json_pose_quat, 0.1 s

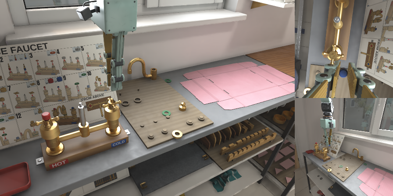R 646 415 976, 2 1 -100, 100 -1 2, 18. Camera 109 617 1303, 71 -42 -56, -48 -87 5
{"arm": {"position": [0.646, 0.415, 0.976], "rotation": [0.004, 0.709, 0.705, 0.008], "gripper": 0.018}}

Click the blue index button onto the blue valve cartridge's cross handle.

{"arm": {"position": [0.624, 0.439, 0.995], "rotation": [0.001, 0.708, 0.706, 0.002], "gripper": 0.011}}
